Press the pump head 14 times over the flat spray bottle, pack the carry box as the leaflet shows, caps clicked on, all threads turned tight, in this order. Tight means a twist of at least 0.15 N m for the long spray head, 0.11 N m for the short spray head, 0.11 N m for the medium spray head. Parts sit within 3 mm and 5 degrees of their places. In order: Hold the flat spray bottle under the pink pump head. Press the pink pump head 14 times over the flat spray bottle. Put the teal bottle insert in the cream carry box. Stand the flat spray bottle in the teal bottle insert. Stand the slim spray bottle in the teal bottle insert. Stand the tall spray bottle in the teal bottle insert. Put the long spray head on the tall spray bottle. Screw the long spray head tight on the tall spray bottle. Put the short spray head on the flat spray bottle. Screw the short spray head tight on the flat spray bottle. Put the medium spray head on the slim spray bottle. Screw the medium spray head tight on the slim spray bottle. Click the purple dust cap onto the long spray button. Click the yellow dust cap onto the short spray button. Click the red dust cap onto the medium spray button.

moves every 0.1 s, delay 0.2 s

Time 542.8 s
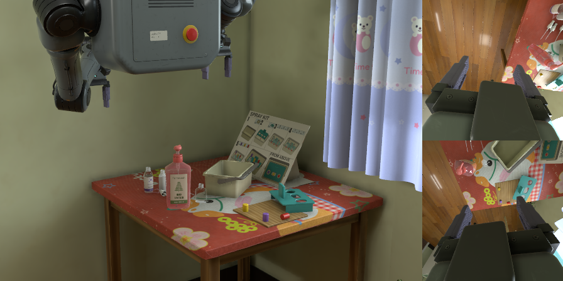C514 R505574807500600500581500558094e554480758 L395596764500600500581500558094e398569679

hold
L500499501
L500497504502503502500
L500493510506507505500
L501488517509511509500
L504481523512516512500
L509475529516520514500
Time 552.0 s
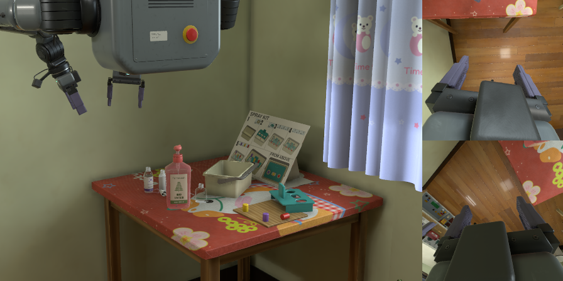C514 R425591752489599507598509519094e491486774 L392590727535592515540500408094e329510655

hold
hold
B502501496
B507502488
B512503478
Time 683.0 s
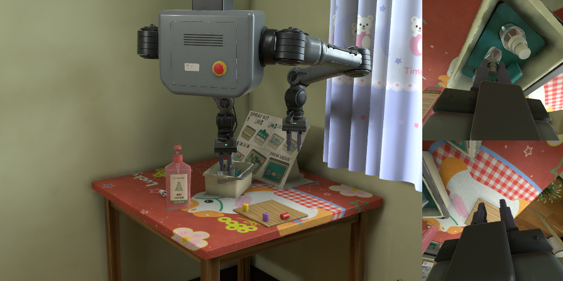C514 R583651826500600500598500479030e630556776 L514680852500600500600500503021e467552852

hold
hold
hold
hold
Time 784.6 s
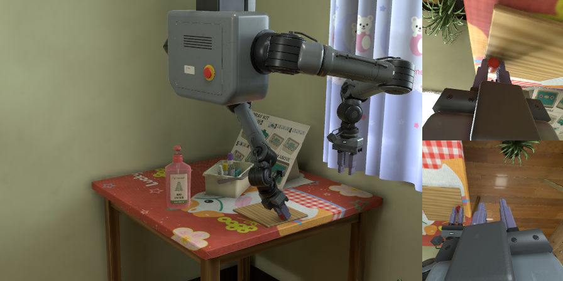C514 R620651749500600500576500435030e637556684 L569696762547581535440500580021e524593806

hold
hold
L499484500
L497467502499499500500
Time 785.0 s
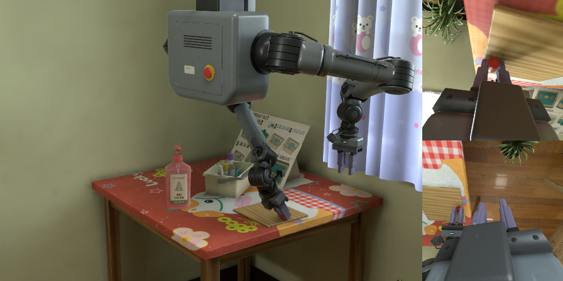C514 R620651749500600500576500435030e637556684 L569696762547581535440500580021e524593806

L494461509495497498500
L490461515490495496500
L487463520487493496500e482471541
L485467522486492496500e484463541
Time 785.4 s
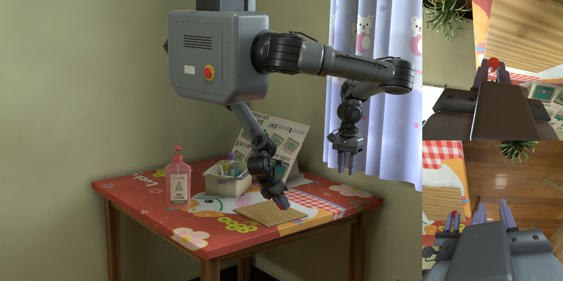C514 R620651749500600500576500435030e637556684 L567685763547582533438504578021e519591814

L484472522485491496500
L483476523484491496500
L482481523484492497500e475457532
L483485522484492497500e455473529
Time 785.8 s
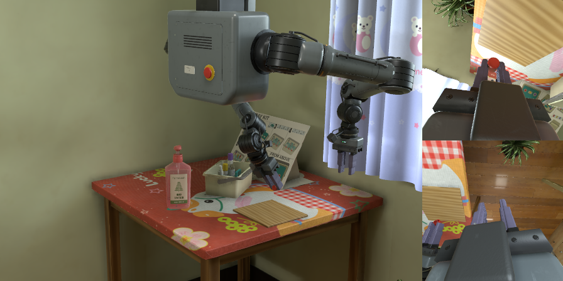C514 R620651749500600500576500435030e637556684 L560669773550585520429526566021e510570835

L483490521484491498500e440487524
L484492521484492498500e433493517
L484495522484492498500e430496510
L484497522484492498500e434497503
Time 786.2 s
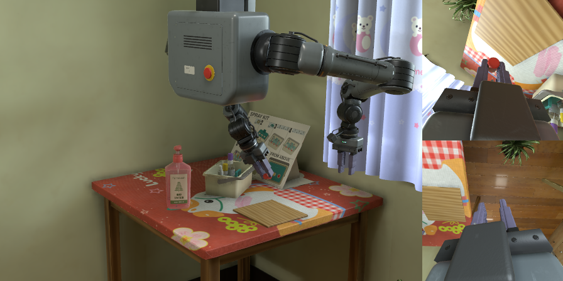C514 R619651750500600500576500435030e637556684 L553663782551586507423541550021e493563844

L483499522484492499500e440496498
L482500522485492500500e447495495
L482500523485491501500e458490495
L483500523484491501500
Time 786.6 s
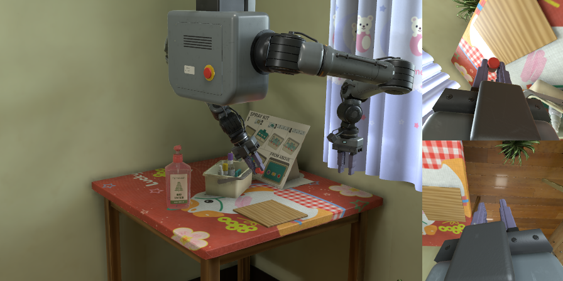C514 R620651749500600500576500435030e637556684 L545661793553584491419553526021e459561845

L484500523484492502500
L483500522484493503500
L483499521484492503500
L483499522484492503500
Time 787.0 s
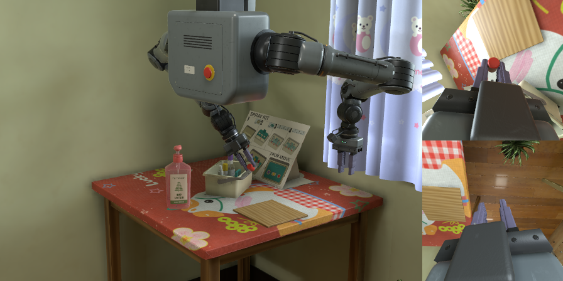C514 R620651750500600500576500435030e637556684 L537661803553582478416555502021e446555843

L483500522484493504500
L483499522484493504500
L483499522485493504500
L482499522484493505500
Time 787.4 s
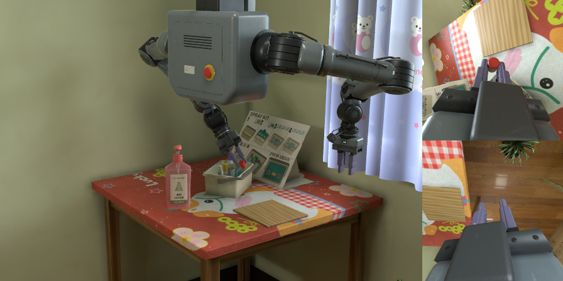C514 R620651749500600500576500435030e637556684 L530661811552578466415549481021e441552842

L483499523484493506500
L484499523485494506500
L483499522485494506500
L482499522484494507500
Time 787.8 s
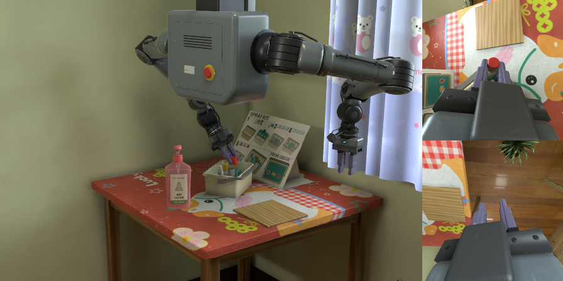C514 R620651749500600500576500435030e637556684 L521660822551571452415533459021e438551841

L482499522485494508500
L484500522486495508500
L487505517488496506500
L490508513491497504500
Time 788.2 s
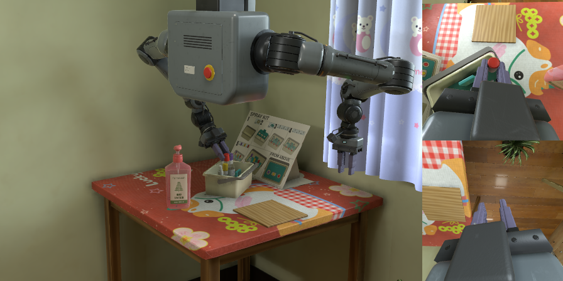C514 R620651749500600500576500435030e637556684 L514660831549565442417516447021e440552841

L494508508494498503500
L497505505497499502500
L498503502
L498501501499500501500
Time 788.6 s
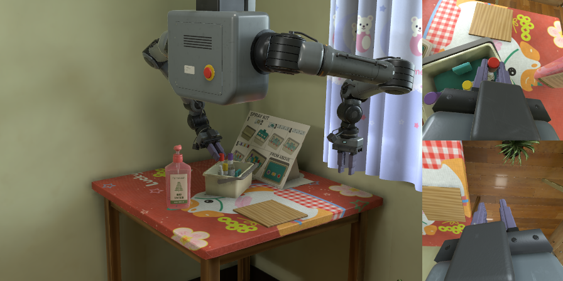C514 R620651749500600500576500435030e637556684 L510662837548559435419502442021e446556843

hold
hold
hold
hold
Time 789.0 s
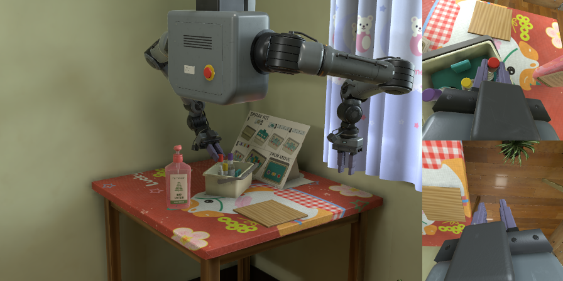C514 R620651750500600500576500435030e637556684 L509663838547559434419500441021e447556843

hold
hold
hold
hold
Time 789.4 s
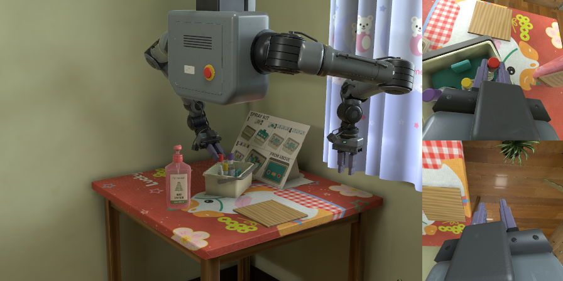C514 R620651749500600500576500435030e637556684 L509663838547559434419500442021e447556843

hold
hold
hold
hold
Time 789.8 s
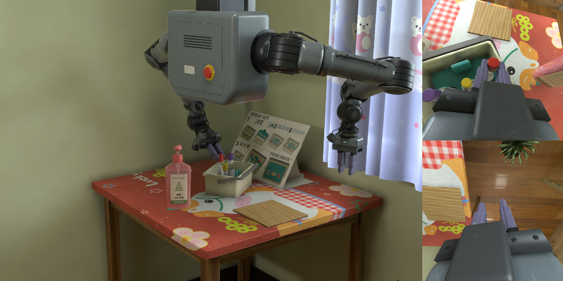C514 R620651749500600500576500435030e637556684 L509663838547559434419500442021e447556843

hold
L500509500
L500516500500500499500e509509501
L500516500e510508501
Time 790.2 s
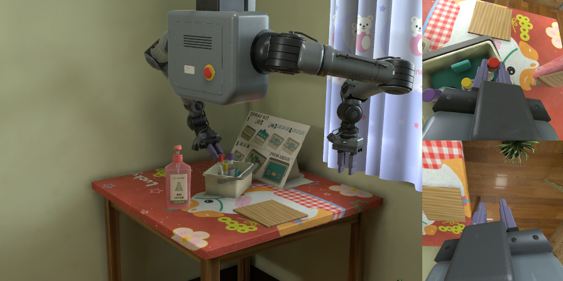C514 R620651750500600500576500435030e637556684 L509663838547559434419500441021e448557843

L500513500
L500512501
L500511500
L500507500
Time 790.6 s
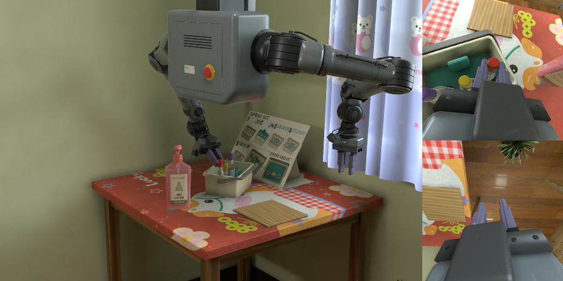C514 R620651750500600500576500435030e637556684 L509670838547558434419500442021e451560843

hold
hold
hold
L499504499
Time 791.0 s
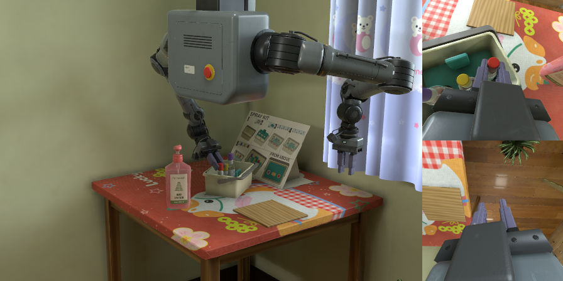C514 R620651749500600500576500435030e637556684 L509673838548559434419500441021e452562843

L499508499
L500508498
L499510498
L498509497
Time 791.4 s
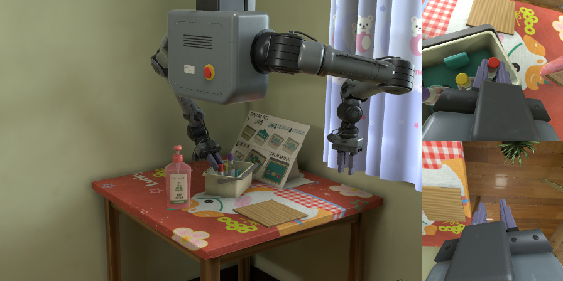C514 R620651750500600500576500435030e637556684 L509674838548558434419500442021e453564843

hold
L499509496
hold
hold
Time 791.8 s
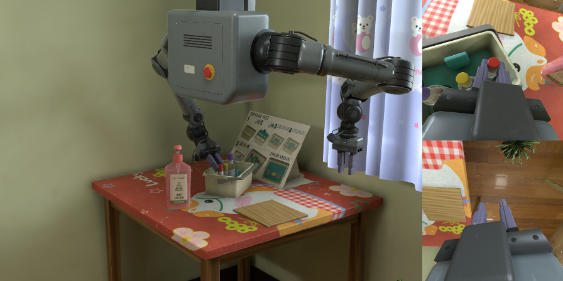C514 R620651750500600500576500435030e637556684 L509674838548557433419501442021e453564843

hold
hold
L499506497
L499502498501500501500
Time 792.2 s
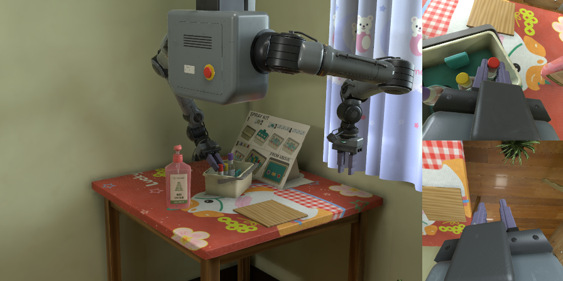C514 R620651750500600500576500435030e637556684 L509674838548557433419501442021e453564843

L500499499
L500496500500500500500
hold
L501497501
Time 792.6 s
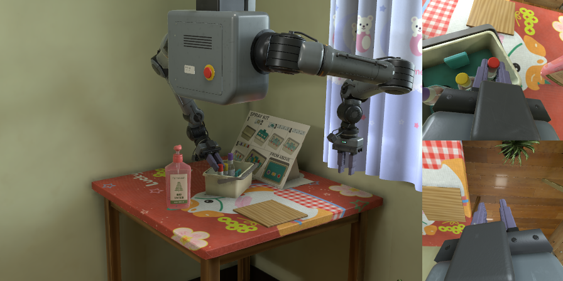C514 R620651749500600500576500435030e637556684 L509674838548558434419500442021e453563843

hold
L500500500
hold
L500500500
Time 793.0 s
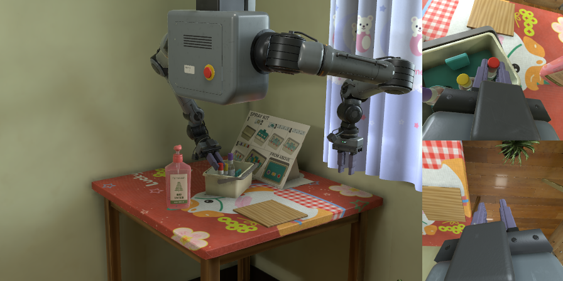C514 R620651749500600500576500435030e637556684 L509673838548557434419501442021e453563843

hold
hold
L500502500
L500504500500500500510
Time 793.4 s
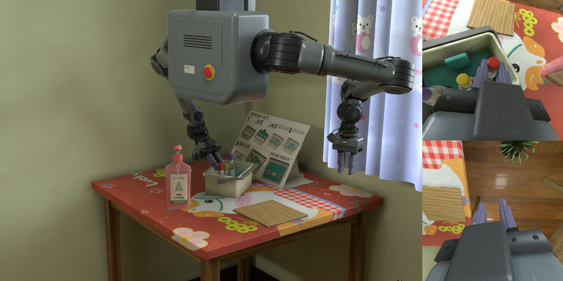C514 R620651749500600500576500435030e637556684 L509673838548557434419501442021e453563843

L500504500
hold
hold
hold
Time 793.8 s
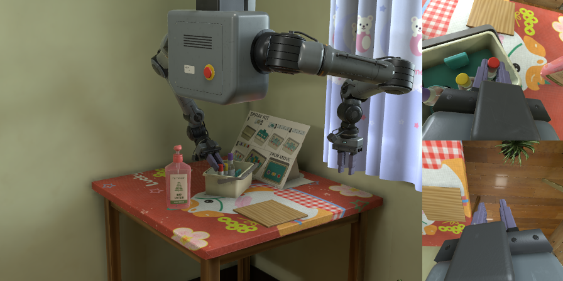C514 R620651749500600500576500435030e637556684 L509674838548557434419501442021e453564843

hold
L500499500
L500490500
L500481499501500501500
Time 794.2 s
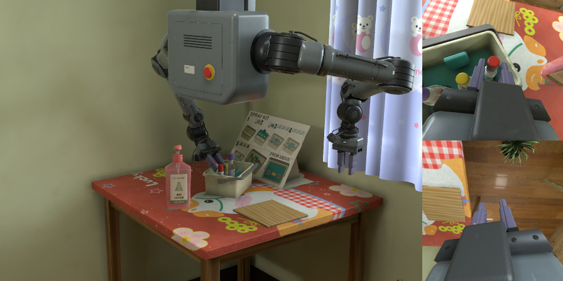C514 R620651749500600500576500435030e637556684 L509674838548557434419501442031e453564843

L501480498
L503484496500500501500
L503491496
L501497498
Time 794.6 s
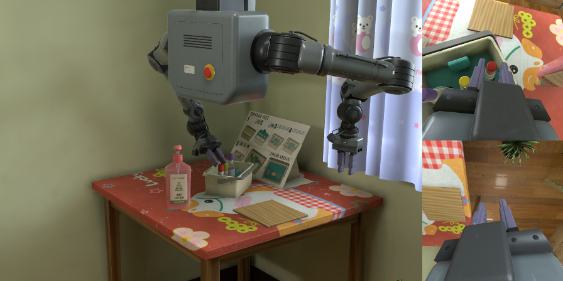C514 R619651750500600500576500435030e637556684 L509667837548558434419500441031e449558843

hold
L501500500500500500469
hold
L500500500
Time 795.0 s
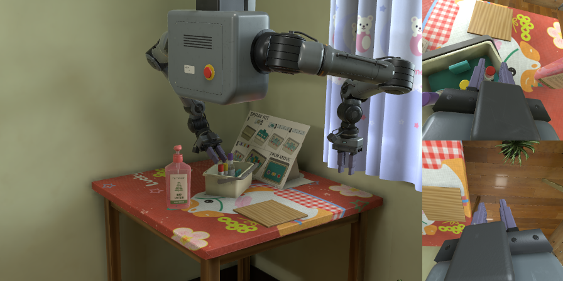C514 R620651749500600500576500435030e637556684 L510665837547559434419500441031e448557843

hold
hold
hold
hold
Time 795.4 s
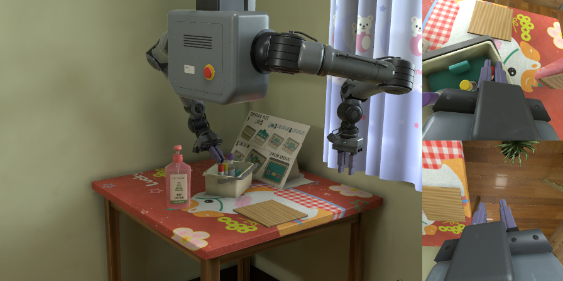C514 R620651749500600500576500435030e637556684 L510665837547559434419500441000e448557843

L500502499
L500504499
L500505499
L500506499
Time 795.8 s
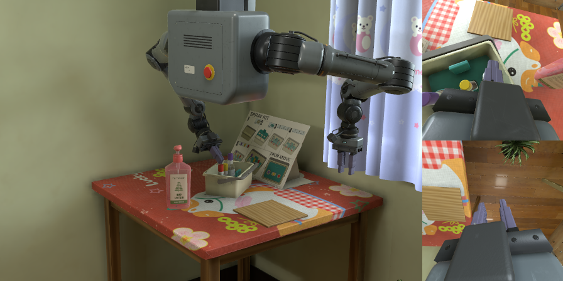C514 R620651750500600500576500435030e637556684 L510666836547559434419500441000e448558843

L498508498
L497510497
hold
L497510496
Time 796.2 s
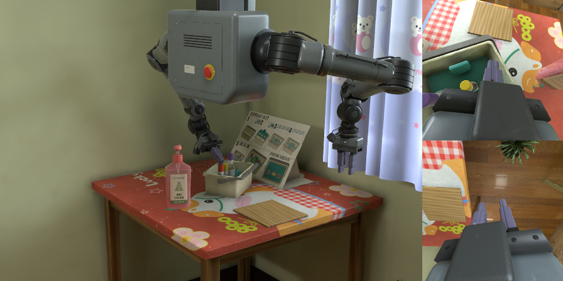C514 R620651750500600500576500435030e637556684 L510666837548557434419501442000e449559843

hold
hold
hold
hold
